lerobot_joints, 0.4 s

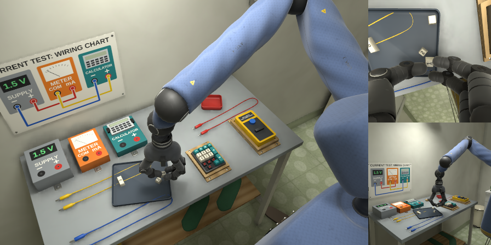R joints 126 -5 -106 115 -57 24 -40, 491 246 62, 1 2 -100, -32 -95 -2, 5, tips 0 -16 159, 15 14 161, -15 9 159. Torso joints 462. Camera -62 420 954, 62 -28 -74, -40 -92 1
{"j1.pos": 126.0, "j2.pos": -4.7, "j3.pos": -106.1, "j4.pos": 114.7, "j5.pos": -56.8, "j6.pos": 23.7, "j7.pos": -40.0, "grip.pos": 3, "thumb_x.pos": 0.0, "thumb_y.pos": -16.1, "thumb_z.pos": 159.0, "index_x.pos": 15.2, "index_y.pos": 14.4, "index_z.pos": 160.6, "middle_x.pos": -15.2, "middle_y.pos": 8.5, "middle_z.pos": 159.2, "t1.pos": 461.9}

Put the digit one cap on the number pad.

{"j1.pos": 123.7, "j2.pos": 5.1, "j3.pos": -104.8, "j4.pos": 123.0, "j5.pos": -61.8, "j6.pos": 21.2, "j7.pos": 1.8, "grip.pos": 0, "thumb_x.pos": 0.0, "thumb_y.pos": -13.2, "thumb_z.pos": 156.9, "index_x.pos": 15.2, "index_y.pos": 10.9, "index_z.pos": 158.6, "middle_x.pos": -15.2, "middle_y.pos": 8.4, "middle_z.pos": 159.1, "t1.pos": 462.0}
